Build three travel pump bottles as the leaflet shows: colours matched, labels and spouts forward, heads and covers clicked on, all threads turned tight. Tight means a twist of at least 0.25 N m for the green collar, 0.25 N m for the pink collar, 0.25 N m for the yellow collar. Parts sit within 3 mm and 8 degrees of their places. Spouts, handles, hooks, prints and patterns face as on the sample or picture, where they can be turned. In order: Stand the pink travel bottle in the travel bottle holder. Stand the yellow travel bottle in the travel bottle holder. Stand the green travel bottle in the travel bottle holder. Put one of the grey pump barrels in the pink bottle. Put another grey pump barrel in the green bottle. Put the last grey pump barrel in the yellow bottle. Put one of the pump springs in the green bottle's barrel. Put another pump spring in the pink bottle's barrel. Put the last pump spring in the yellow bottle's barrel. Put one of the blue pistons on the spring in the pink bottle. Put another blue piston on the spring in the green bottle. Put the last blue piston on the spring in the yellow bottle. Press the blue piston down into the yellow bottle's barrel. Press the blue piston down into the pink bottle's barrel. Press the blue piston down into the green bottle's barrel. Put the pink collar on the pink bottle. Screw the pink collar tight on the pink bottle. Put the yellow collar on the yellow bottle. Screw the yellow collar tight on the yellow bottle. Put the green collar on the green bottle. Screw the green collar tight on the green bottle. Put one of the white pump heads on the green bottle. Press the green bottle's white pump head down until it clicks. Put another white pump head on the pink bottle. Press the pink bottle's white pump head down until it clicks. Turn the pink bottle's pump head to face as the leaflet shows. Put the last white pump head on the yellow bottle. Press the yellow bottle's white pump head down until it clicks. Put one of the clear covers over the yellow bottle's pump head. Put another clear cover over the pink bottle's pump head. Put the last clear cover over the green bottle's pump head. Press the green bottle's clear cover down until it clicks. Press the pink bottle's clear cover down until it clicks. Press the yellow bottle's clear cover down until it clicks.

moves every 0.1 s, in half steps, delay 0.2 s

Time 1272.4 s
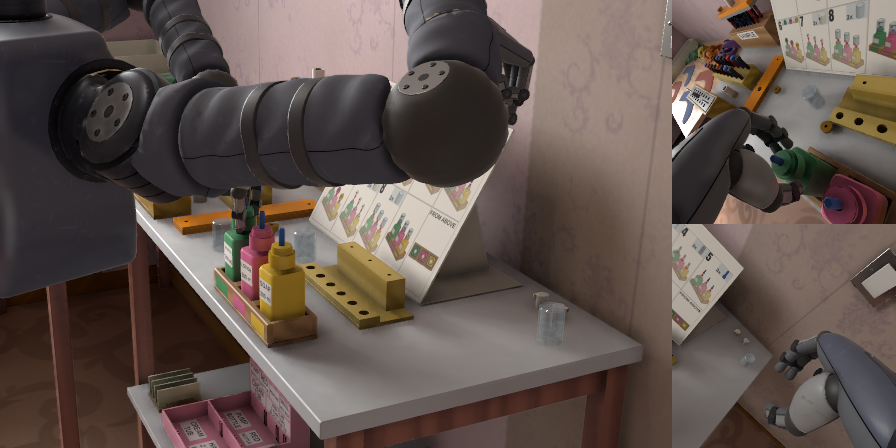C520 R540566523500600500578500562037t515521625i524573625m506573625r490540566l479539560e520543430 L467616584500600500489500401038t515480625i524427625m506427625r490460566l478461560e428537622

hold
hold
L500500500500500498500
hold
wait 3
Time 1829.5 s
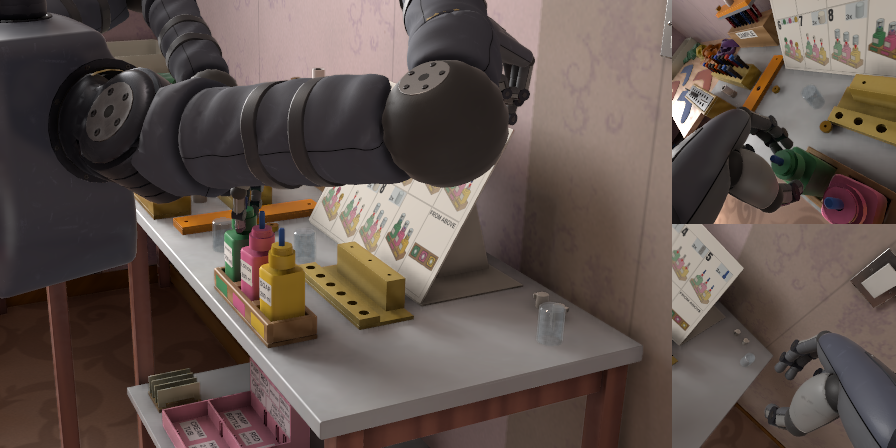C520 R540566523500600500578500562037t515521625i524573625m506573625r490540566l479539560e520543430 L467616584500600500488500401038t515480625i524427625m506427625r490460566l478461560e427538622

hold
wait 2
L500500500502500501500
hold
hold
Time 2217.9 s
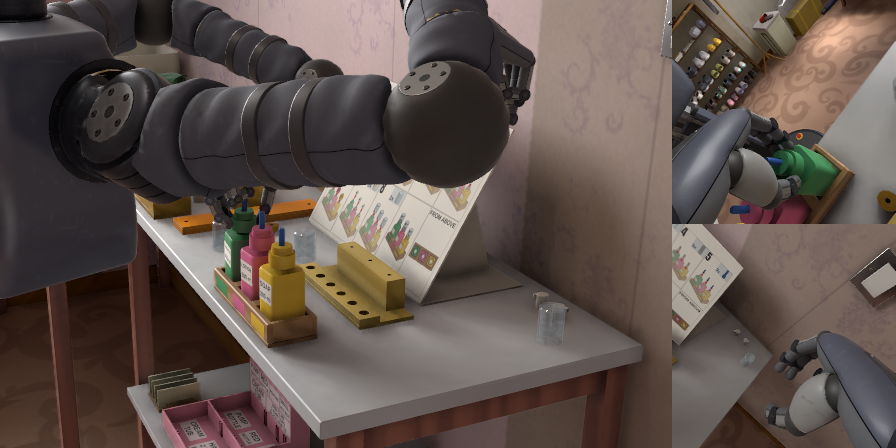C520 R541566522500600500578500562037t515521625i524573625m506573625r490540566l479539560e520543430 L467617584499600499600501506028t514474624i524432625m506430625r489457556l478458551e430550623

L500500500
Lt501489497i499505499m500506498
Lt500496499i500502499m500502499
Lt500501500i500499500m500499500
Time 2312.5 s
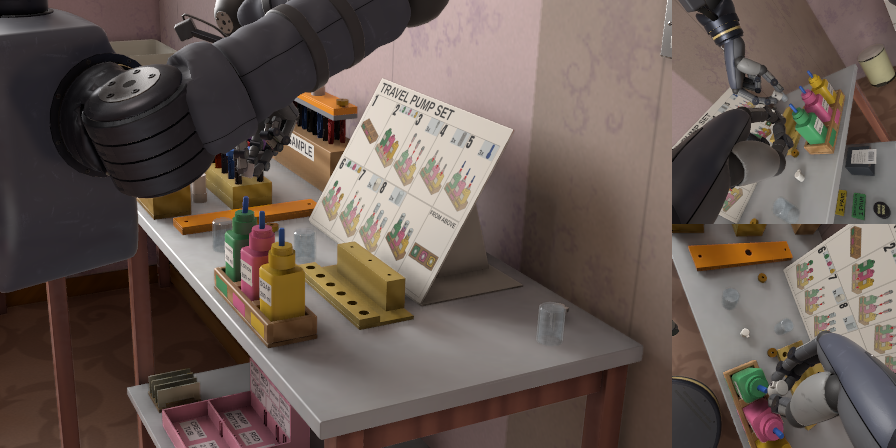C520 R468598587484594469545535582010t515532624i524559625m506557625r490543556l478542551e519527522 L428603611533593481420538547000t533422595i529390621m505459564r490462559l478463555e318557617

hold
R500508500t500513496i499494498m500493497
R501520498502500500500t500514495
R501526498t501515495i499493498m500492497
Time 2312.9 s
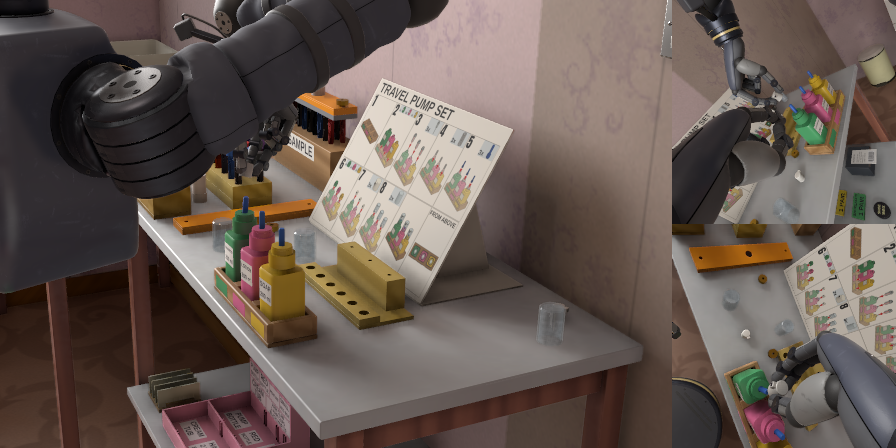C520 R468598587483594470545535582011t515532624i524559625m506557625r490543556l478542551e519527522 L428603611533593481420538547000t533422595i529390621m505459564r490462559l478463555e318557617

R503528497503500497500
R501522498t501514496
R500514498
R497506497
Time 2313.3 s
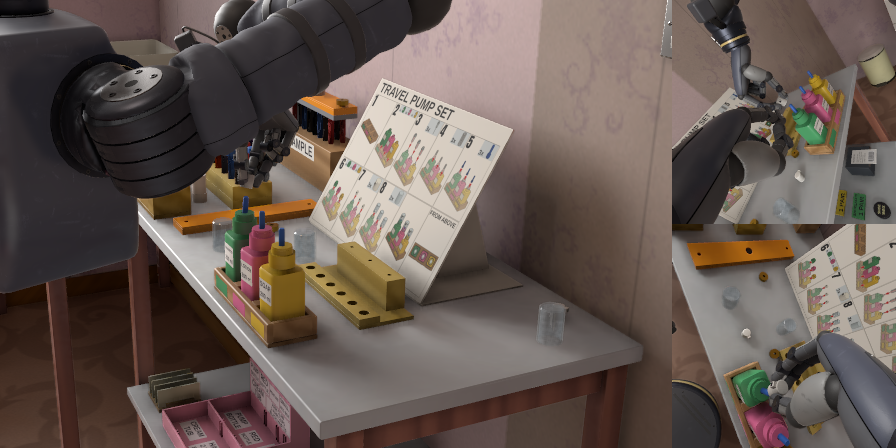C520 R469603586484594471546533583010t515533624i524558625m506557625r490543556l478542551e520529522 L428603611533593481420538547000t533422595i529390621m505459564r490462559l478463555e318557617

R496502491
R496500491509500496500
R496500491520500489500
R496502491527500485500
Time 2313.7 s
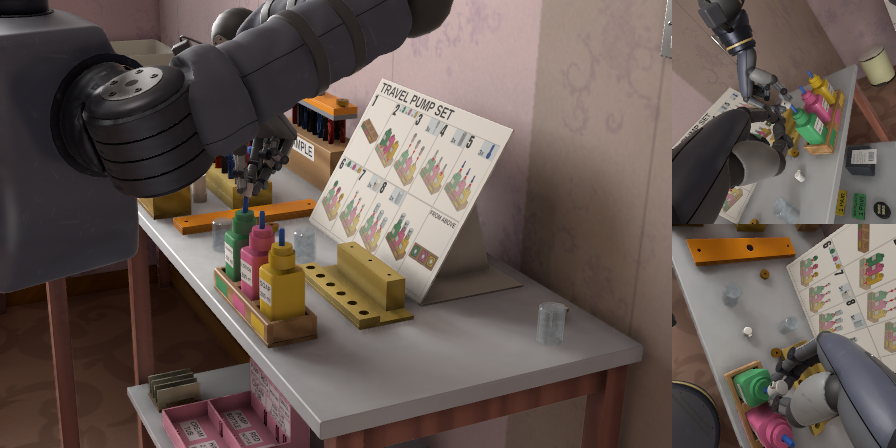C520 R468605586485595472546532583010t515533624i524558625m507557625r490543556l478542551e520530523 L428603611533593481420538547000t533422595i529390621m505459564r490462559l478463555e318557617

R496504491531500484500
R496506491531500484500
R496510491529500482500
R497512495520500489500
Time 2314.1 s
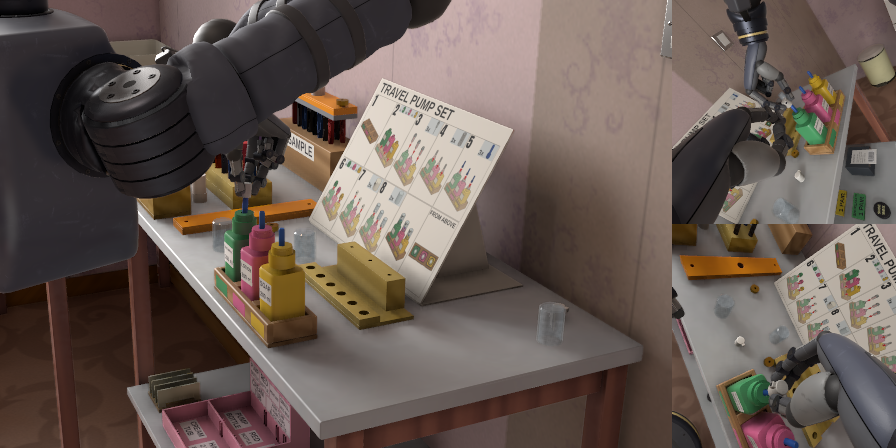C520 R468605585494599490548512587009t515533624i524558625m507557625r490543556l478542551e519527521 L428603611533593481420538547000t533422595i529390621m505459564r490462559l478463555e318557617

R499512496
R501512498
hold
hold
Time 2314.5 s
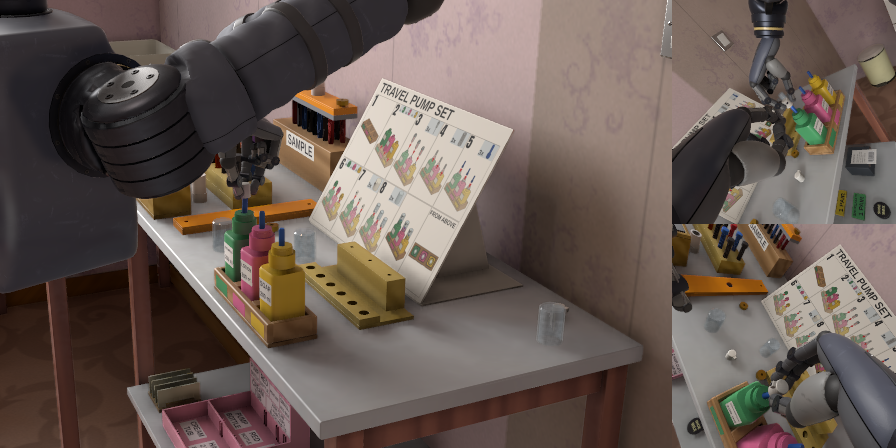C520 R467605584502600505548494588009t515533624i524558625m506557625r490543556l478542551e519526522 L428603611533593481420538547000t533422595i529390621m505459564r490462559l478463555e318557617

R501496498
R501480498e496480491
R502466501
R500462502498500500500
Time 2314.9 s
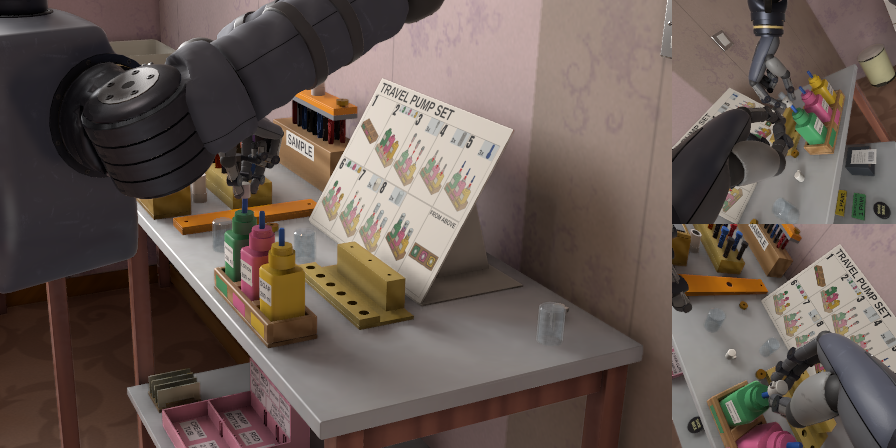C520 R467604584502600504548495588010t515533624i524558625m507557625r490543556l478542551e518524521 L428603611533593481420538547000t533422595i529390621m505459564r490462559l478463555e318557617

R500474502494500501500
R503490505489500505500
R504498507487500507500
R504500507487500507500
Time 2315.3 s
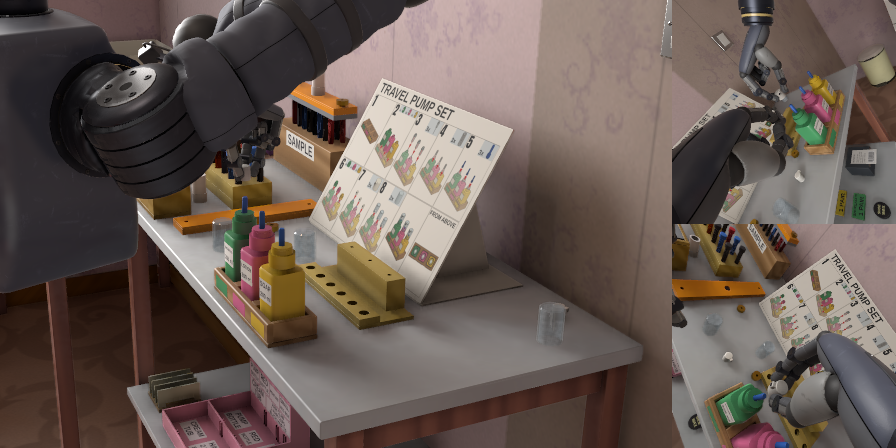C520 R468598584501600502548498588010t515533624i524558625m507557625r490543556l478542551e518521519 L428603611533593481420538547000t533422595i529390621m505459564r490462559l478463555e318557617

R503500505487500507500
R503500505487500507500
R503500505487500507500
R503500505487500507500
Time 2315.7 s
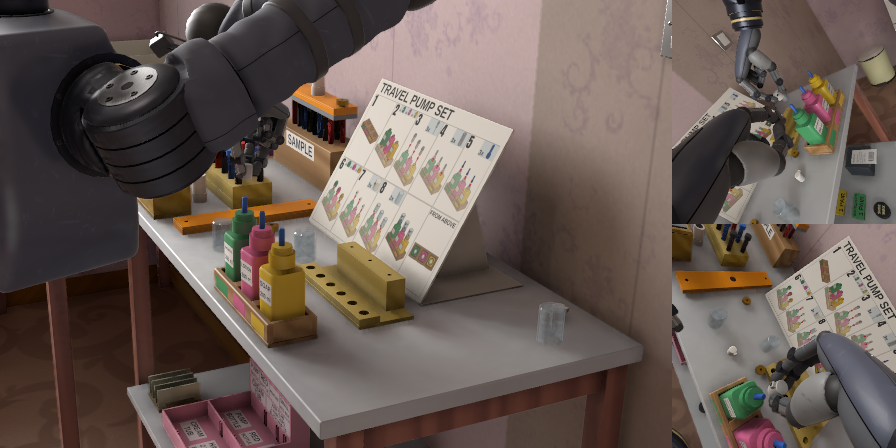C520 R468598585496600492548509587010t515533624i524558625m507557625r490543556l478542551e518522519 L428603611533593481420538547000t533422595i529390621m505459564r490462559l478463555e318556617

R504500507487500507500
R504500507487500507500
R503500505487500507500
R503500505487500507500
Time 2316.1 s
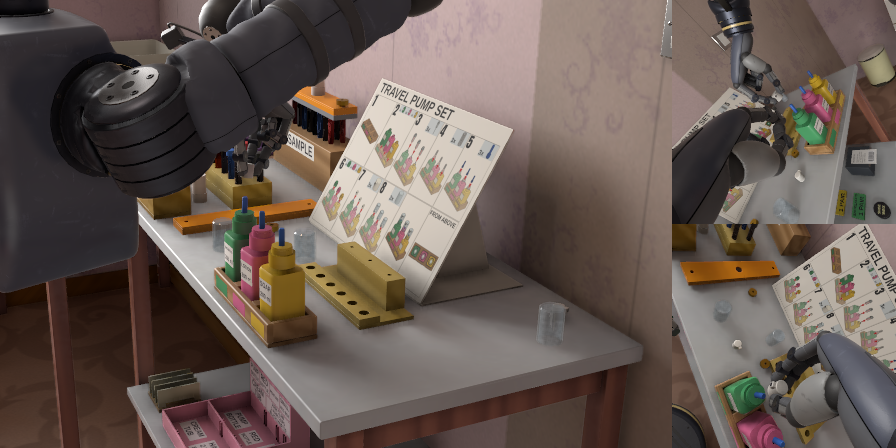C520 R469598587489598481547522586010t515533624i524558625m507557625r490543556l478542551e519524520 L428603611533593481420538547000t533422595i529390621m505459564r490462559l478463555e318556617

R503500505489500507500t502514496m499491496
R501500504491500504500
R500500502495500503500
hold
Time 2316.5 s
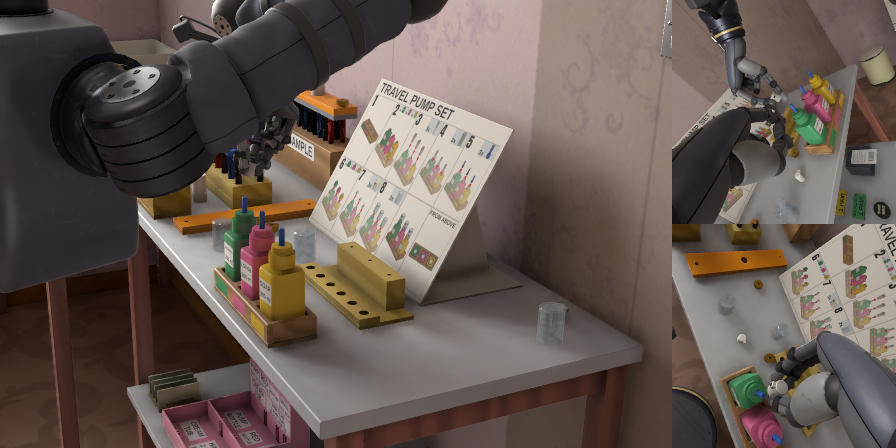C520 R469598587485595474546530584009t515533624i524558625m506557625r490543556l478542551e519526521 L428603611533593481420538547000t533422595i529390621m505459564r490462559l478463555e318556617

hold
hold
hold
R500512498501500498500
R499524494503500497500e499500502
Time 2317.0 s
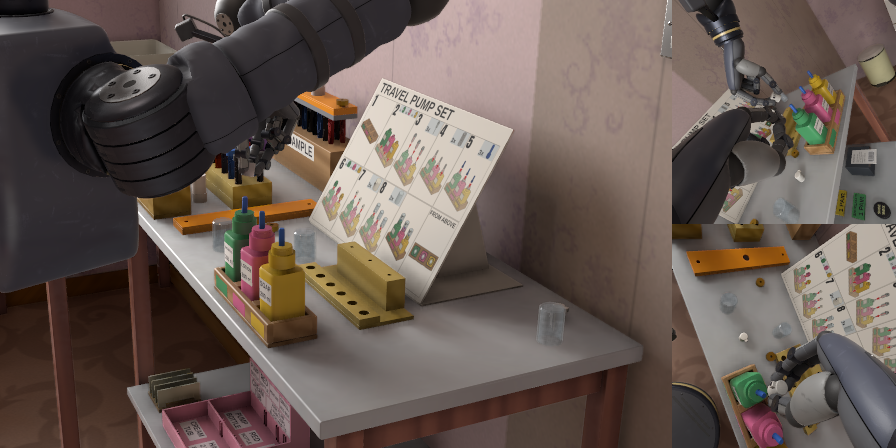C520 R469598587484595472545532583009t516533624i524558625m506556625r490543556l478542551e519526521 L428603611533593481420538547000t533422595i529390621m505459564r490462559l478463555e318556617

R498530492505500497500
R499526494505500497500
R497520495
R497510497
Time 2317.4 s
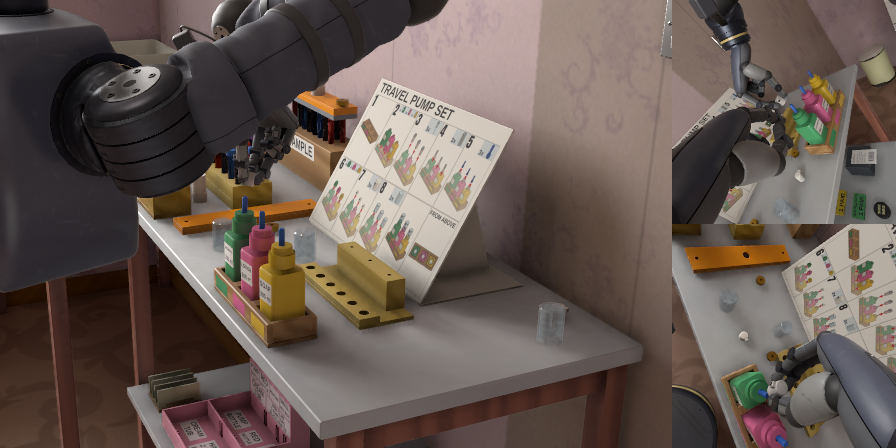C520 R469602587486596474546529584009t516533624i524558625m506556625r490543556l478542551e519527522 L428603611533593481420538547000t533422595i529390621m505459564r490462559l478463555e318556617

R499504494
R496502493502500500500
R496500491513500493500
R496500491523500486500
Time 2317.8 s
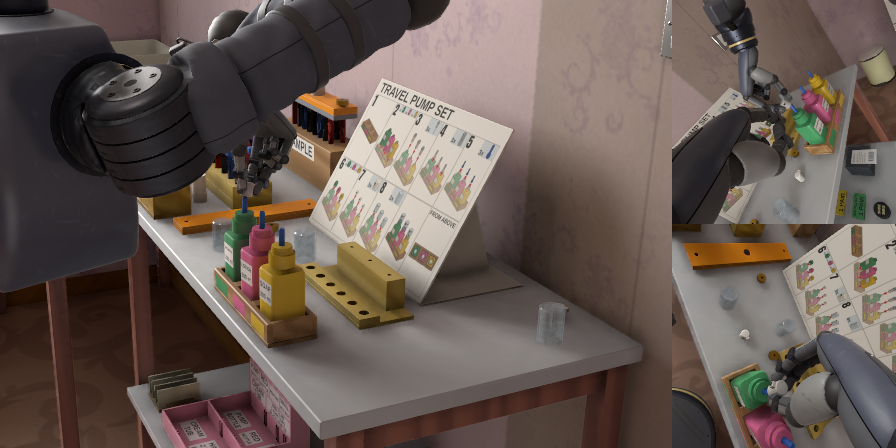C520 R469605586487596475546528584009t516533624i524558625m506556625r490543556l478542551e519528522 L428603611533593481420538547000t533422595i529390621m505459564r490462559l478463555e318556617

R496502491529500484500
R496504491529500484500
R498508490529500482500t500514495m500493496
R496510493527500485500
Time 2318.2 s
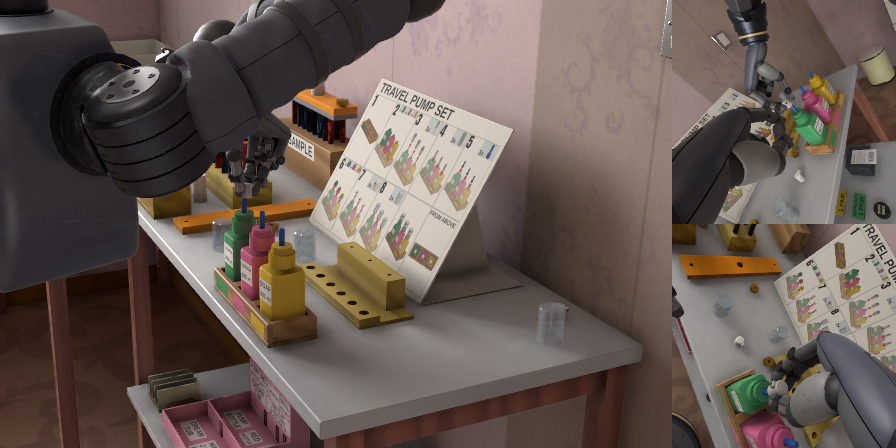C520 R468605585494599490548512587009t516533624i524558625m506556625r490543556l478542551e519525521 L428603611533593481420538547000t533422595i529390621m505459564r490462559l478463555e318556617

R497512495518500491500
hold
R502512500
hold
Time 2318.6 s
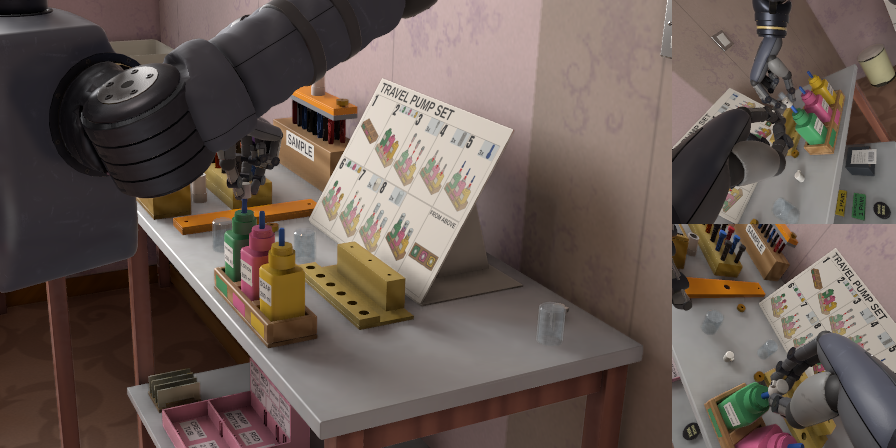C520 R467605584505599509548490587009t515533624i524558625m506557625r490543556l478542551e517525522 L428603611533593481420538547000t533422595i529390621m505459564r490462559l478463555e318556617

hold
hold
R502504500
R501498498500500500500
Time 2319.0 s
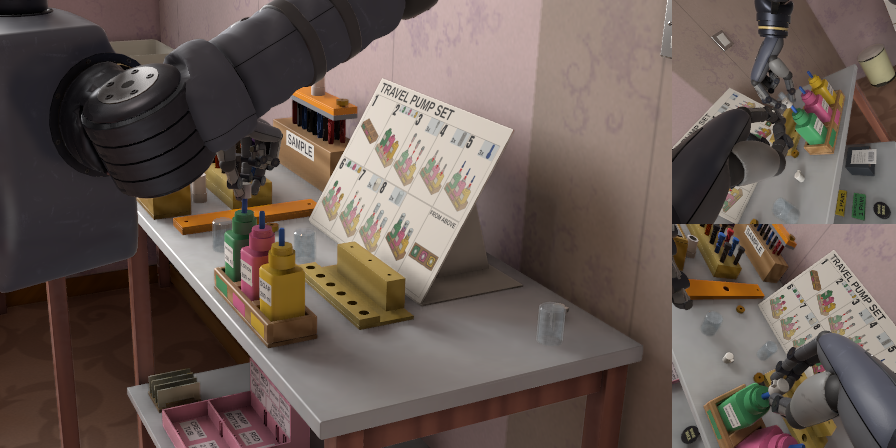C520 R468606584505599510548489587009t515533624i524558626m506557625r490543556l478542551e517525523 L428603611533593481420538547000t533422595i529390621m505459564r490462559l478463555e318556617

R499500496510500499500
R497502495518500499500
R497500495515500500500
R500500498
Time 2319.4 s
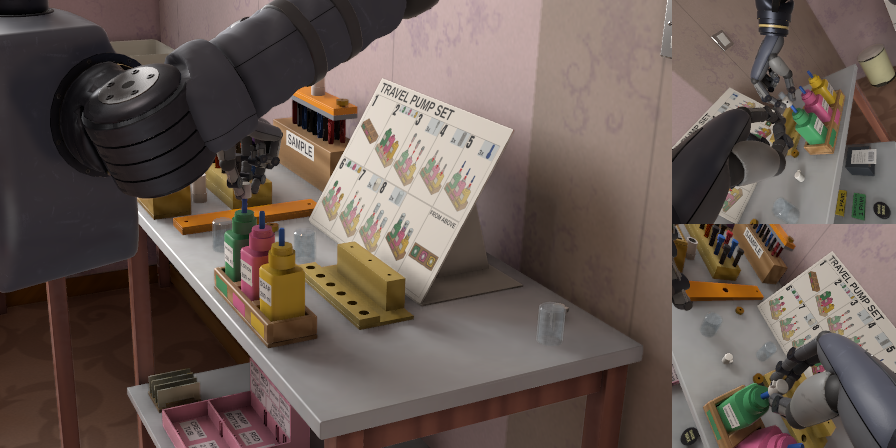C520 R468605584505599512548487587009t515533624i524558626m506557625r490543556l478542551e518525522 L428603611533593481420538547000t533422595i529390621m505459564r490462559l478463555e318556617

hold
hold
R500502500
R502504500
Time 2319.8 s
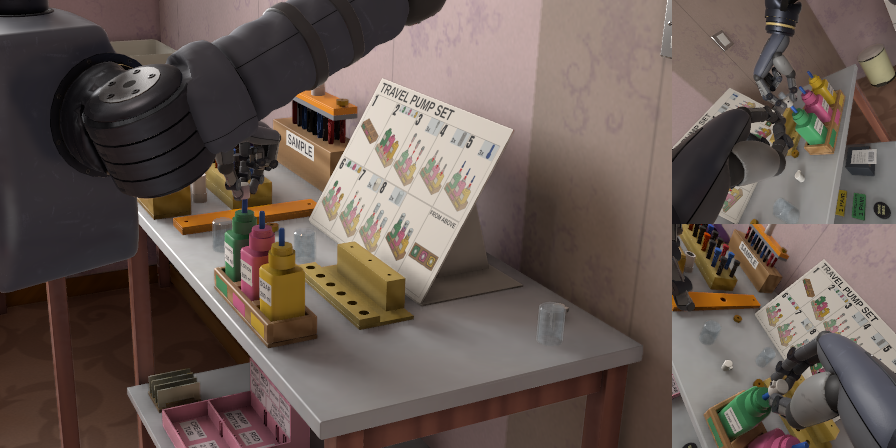C520 R467605583505598519548481586009t515533624i524558626m506557625r490543556l478542551e519526522 L428603611533593481420538547000t533422595i529390621m505459564r490462559l478463555e318556617

R502506500
R500508500
R500508500
R500510500
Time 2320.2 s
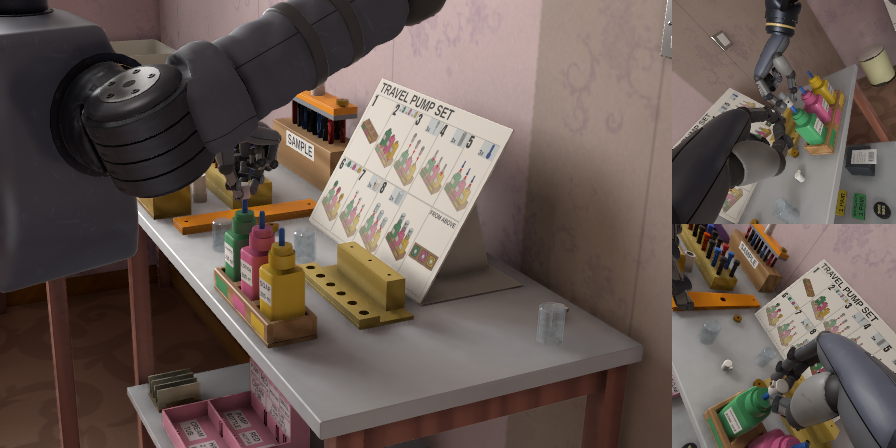C520 R467605583505598519548481586009t515533624i524558626m506557625r490543556l478542551e519527522 L428603611533593481420538547000t533422595i529390621m505459564r490462559l478463555e318556617

Re497498503
hold
hold
hold
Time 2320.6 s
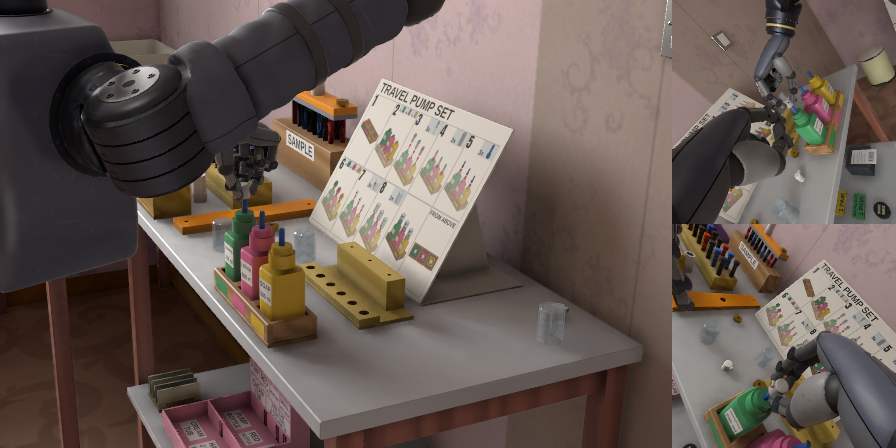C520 R467605584505598519548481586009t515533624i524558626m506557624r490543556l478542551e518526522 L428603611533593481420538547000t533422595i529390621m505459564r490462559l478463555e318557617

R502502500
R502498500499500502500
R507498504491500515500
R514498507484502527500
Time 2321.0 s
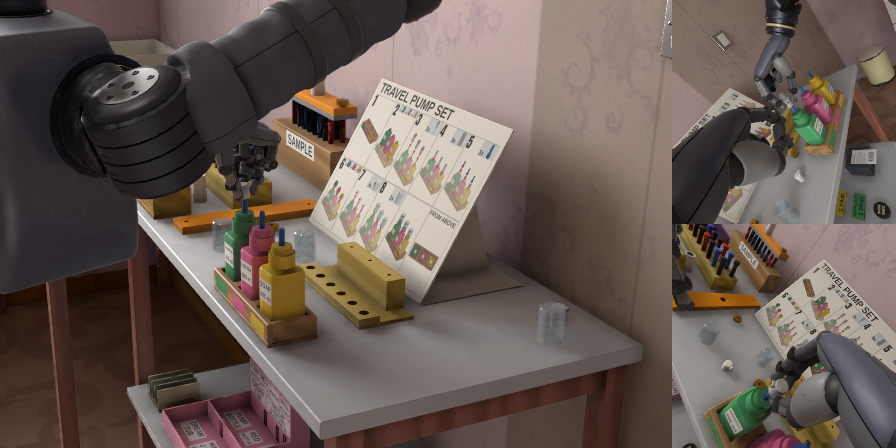C520 R467605584505598519548481586009t515533624i524558626m506557624r490543556l478542551e518526522 L428603611533593481420538547000t533422595i529390621m505459564r490462559l478463555e318557617

R514500507482502533500
R510500506483502531500
R505502503490502519500
hold
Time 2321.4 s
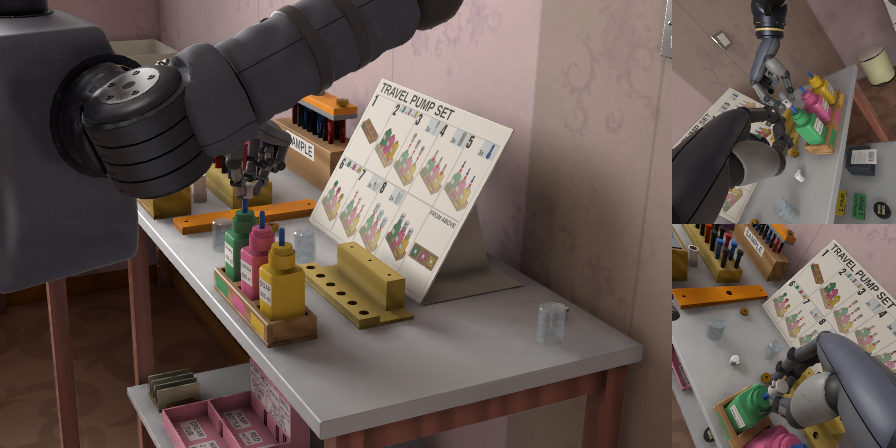C520 R469605584489599509550498586009t515533624i524558626m506557625r490543556l478542551e523527515 L428603611533593481420538547000t533422595i529390621m505459564r490462559l478463555e318557617

R496502499
R493502496501500498500
R492502494506498490500
R493504496510498481500
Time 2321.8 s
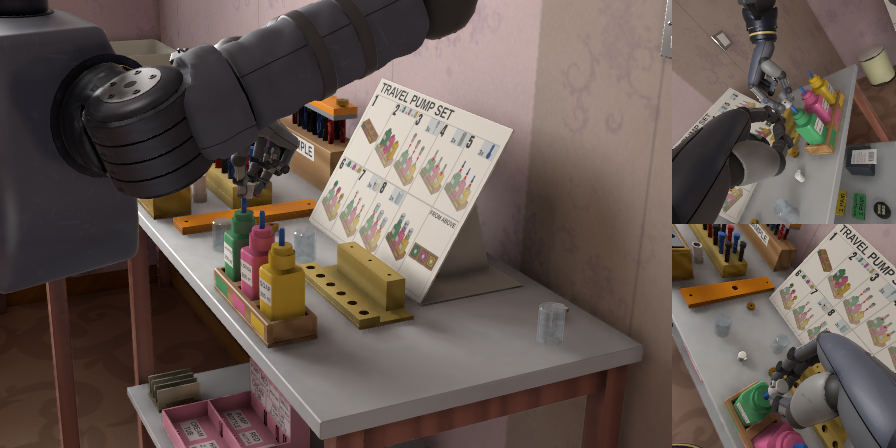C520 R469605585480598505551506586009t515533624i524558626m506557625r490543556l478542551e525529513 L428603611533593481420538547000t533422595i529390621m505459564r490462559l478463555e318557617

R493504498513498476500t501513497i498492497
R493506496513498476500
R495508495511498479500
R495510497510498481500
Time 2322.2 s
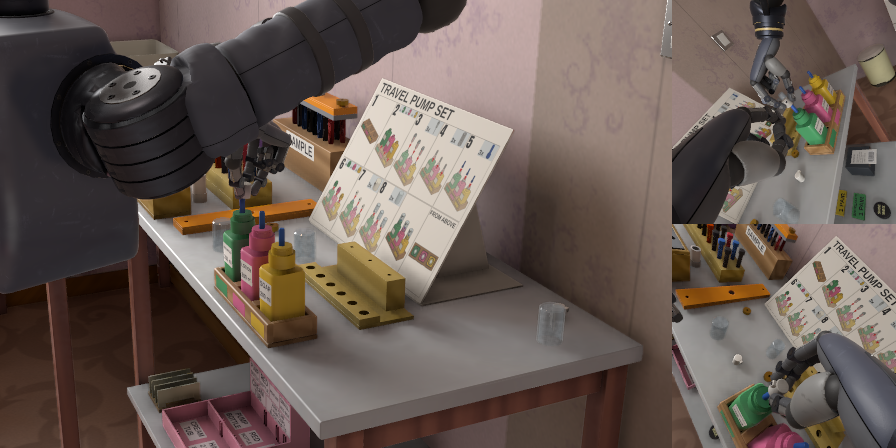C520 R468605584492599511550494586009t515533624i524558625m506557625r490543556l478542551e522527517 L428603611533593481420538547000t533422595i529390621m505459564r490462559l478463555e318557617

hold
R500512498501500496500
hold
hold
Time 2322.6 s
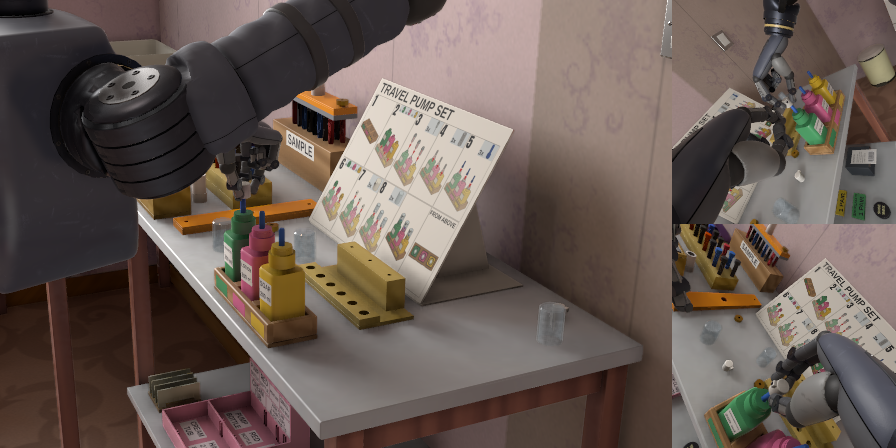C520 R467605584504598518548482586009t515533624i524558625m506557625r490543556l478542551e519526522 L428603611533593481420538547000t533422595i529390621m505459564r490462559l478463555e318557617

hold
R500504498
R500498498
R500494498
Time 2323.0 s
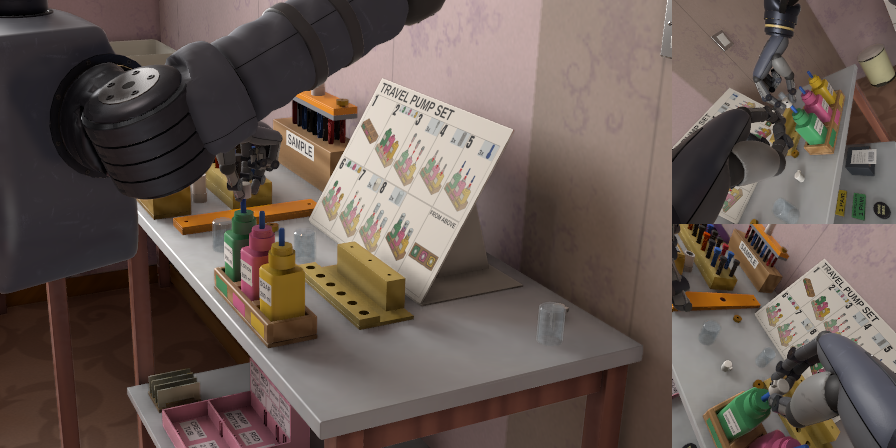C520 R467605584504598519548481586009t515533624i524558625m506557625r490543556l478542551e519526522 L428603611533593481420538547000t533422595i529390621m505459564r490462559l478463555e318557617

R500490498
hold
hold
hold
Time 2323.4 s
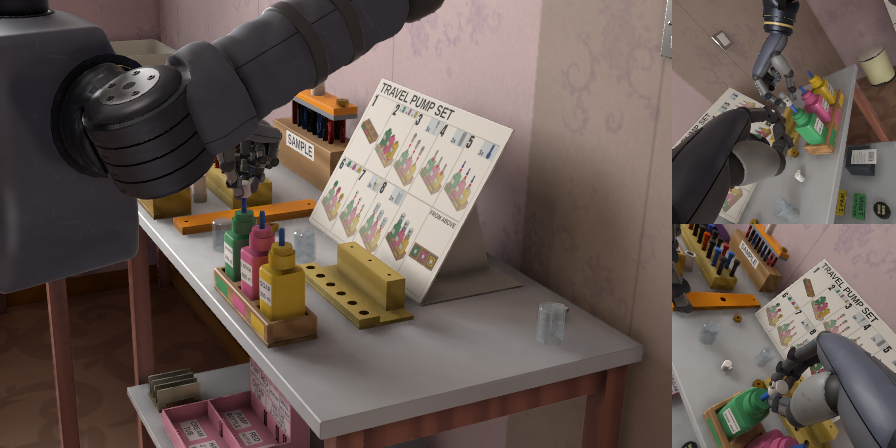C520 R467604584504598518548482586010t515532625i524558625m506557624r490543556l478542551e518525521 L428603611533593481420538547000t533422595i529390621m505459564r490462559l478463555e318557617

R507500502497500519500
R513502503493500539500e546522439
R516502500499500544500
R514504497508500539500
